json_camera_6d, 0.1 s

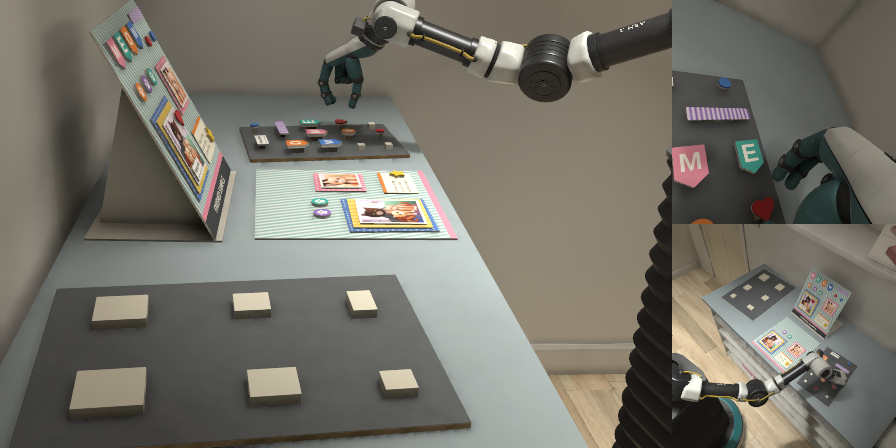R 10 -255 1711, -3 92 39, -84 -23 49, 36, tips 15 21 124, 24 72 126, 6 72 125, -10 40 66, -22 39 60. Base. Camera 506, 4 -92 -39
{"arm": {"position": [0.010, -0.255, 1.711], "rotation": [-0.539, 0.312, -0.782, -0.842, -0.234, 0.487], "gripper": 0.036, "thumb": [0.015, 0.021, 0.124], "index": [0.024, 0.072, 0.126], "middle": [0.006, 0.072, 0.125], "ring": [-0.010, 0.040, 0.066], "little": [-0.022, 0.039, 0.060]}, "base": [0.000, 0.000, 0.000]}

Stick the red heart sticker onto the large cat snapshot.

{"arm": {"position": [0.012, -0.260, 1.720], "rotation": [-0.551, 0.306, -0.776, -0.834, -0.247, 0.494], "gripper": 0.036, "thumb": [0.015, 0.022, 0.125], "index": [0.024, 0.072, 0.126], "middle": [0.006, 0.072, 0.125], "ring": [-0.010, 0.040, 0.066], "little": [-0.021, 0.039, 0.060]}, "base": [0.000, 0.000, 0.000]}
